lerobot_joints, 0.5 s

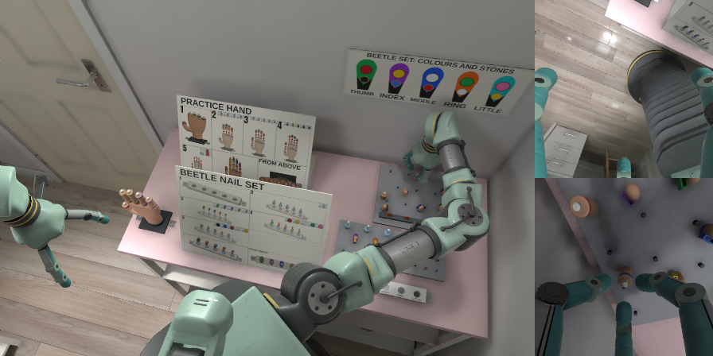R joints 122 111 -120 69 -132 100 34, 163 -774 60, 3 -4 -100, 23 97 -3, 29, tips 0 -23 146, 19 11 146, -20 11 147. L joints 121 26 -90 96 -104 125 -61, 441 99 397, 0 0 -100, 0 -100 0, 142, tips 0 82 147, 71 -41 147, -71 -41 147. Torso joints 370. Base. Camera -84 -89 1149, 43 -25 -87, -63 -77 -8
{"right_j1.pos": 121.9, "right_j2.pos": 111.4, "right_j3.pos": -120.2, "right_j4.pos": 69.1, "right_j5.pos": -131.7, "right_j6.pos": 99.8, "right_j7.pos": 33.8, "right_grip.pos": 21, "right_thumb_x.pos": 0.0, "right_thumb_y.pos": -23.0, "right_thumb_z.pos": 146.4, "right_index_x.pos": 19.3, "right_index_y.pos": 11.2, "right_index_z.pos": 146.3, "right_middle_x.pos": -19.9, "right_middle_y.pos": 11.5, "right_middle_z.pos": 146.5, "left_j1.pos": 121.1, "left_j2.pos": 26.4, "left_j3.pos": -89.8, "left_j4.pos": 96.1, "left_j5.pos": -104.5, "left_j6.pos": 125.1, "left_j7.pos": -61.4, "left_grip.pos": 100, "left_thumb_x.pos": 0.0, "left_thumb_y.pos": 82.0, "left_thumb_z.pos": 146.6, "left_index_x.pos": 71.1, "left_index_y.pos": -41.1, "left_index_z.pos": 146.5, "left_middle_x.pos": -71.1, "left_middle_y.pos": -41.1, "left_middle_z.pos": 146.5, "t1.pos": 369.8, "forward.pos": 0.0, "left.pos": 0.0, "turn_left.pos": 0.0}

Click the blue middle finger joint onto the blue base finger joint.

{"right_j1.pos": 125.3, "right_j2.pos": 111.8, "right_j3.pos": -126.4, "right_j4.pos": 67.7, "right_j5.pos": -129.6, "right_j6.pos": 95.0, "right_j7.pos": 35.4, "right_grip.pos": 21, "right_thumb_x.pos": 0.0, "right_thumb_y.pos": -23.0, "right_thumb_z.pos": 146.4, "right_index_x.pos": 18.9, "right_index_y.pos": 11.2, "right_index_z.pos": 146.0, "right_middle_x.pos": -20.3, "right_middle_y.pos": 12.1, "right_middle_z.pos": 146.7, "left_j1.pos": 121.1, "left_j2.pos": 26.4, "left_j3.pos": -89.8, "left_j4.pos": 96.0, "left_j5.pos": -104.5, "left_j6.pos": 125.1, "left_j7.pos": -61.4, "left_grip.pos": 100, "left_thumb_x.pos": 0.0, "left_thumb_y.pos": 82.0, "left_thumb_z.pos": 146.6, "left_index_x.pos": 71.1, "left_index_y.pos": -41.1, "left_index_z.pos": 146.5, "left_middle_x.pos": -71.1, "left_middle_y.pos": -41.1, "left_middle_z.pos": 146.5, "t1.pos": 369.8, "forward.pos": 0.1, "left.pos": -0.1, "turn_left.pos": 0.0}
